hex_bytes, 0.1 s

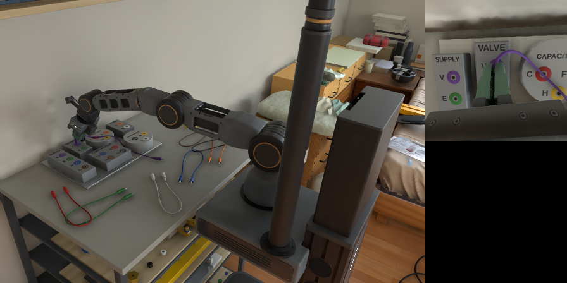R -481 684 1185, -46 86 23, 45 1 89, 3. Base. Camera 772, 2 50 86, 100 -4 0

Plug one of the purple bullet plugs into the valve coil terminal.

7F980080B7FE80B7FFFFE800800800
